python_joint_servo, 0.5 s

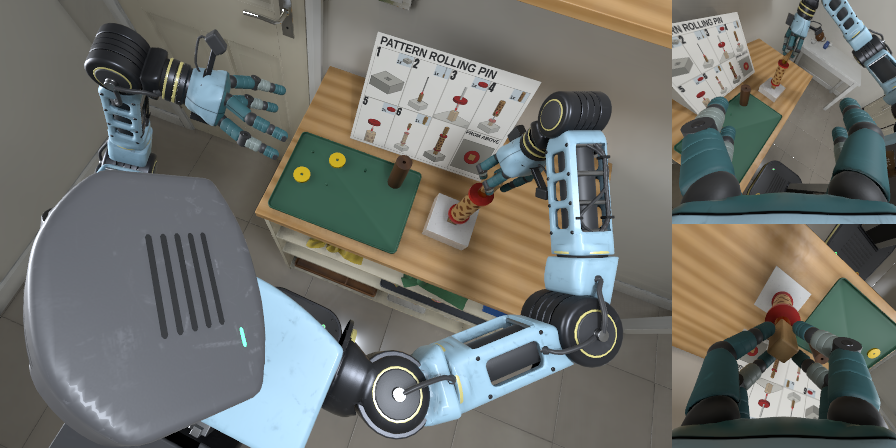R joints 86 54 -70 82 86 -106 -99, 528 -331 280, -1 2 -100, -60 80 2, 17, tips 18 -16 131, 19 17 131, -19 16 131, -19 -17 131. L joints 37 32 0 139 -89 92 -67, 373 85 429, 30 -84 -44, -80 -47 36, 112, tips 19 66 131, 19 -66 131, -19 -66 131, -19 66 131. Torso joints 813. Base. Camera 98 -128 894, 31 9 -95, 41 -91 4
right.servo_j([1.504, 0.944, -1.222, 1.435, 1.507, -1.853, -1.733])
right.gripper.move(0.017)
right.move_thumb(0.018, -0.016, 0.131)
right.move_index(0.019, 0.017, 0.131)
right.move_middle(-0.019, 0.016, 0.131)
right.move_ring(-0.019, -0.017, 0.131)
left.servo_j([0.640, 0.554, 0.007, 2.420, -1.556, 1.599, -1.169])
left.gripper.move(0.112)
left.move_thumb(0.019, 0.066, 0.131)
left.move_index(0.019, -0.066, 0.131)
left.move_middle(-0.019, -0.066, 0.131)
left.move_ring(-0.019, 0.066, 0.131)
torso.move(0.813)
base.move(0.000, 0.000, 0.000)

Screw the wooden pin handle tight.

right.servo_j([1.504, 0.944, -1.222, 1.439, 1.505, -1.851, -1.765])
right.gripper.move(0.007)
right.move_thumb(0.018, -0.012, 0.132)
right.move_index(0.019, 0.011, 0.131)
right.move_middle(-0.019, 0.011, 0.131)
right.move_ring(-0.019, -0.012, 0.131)
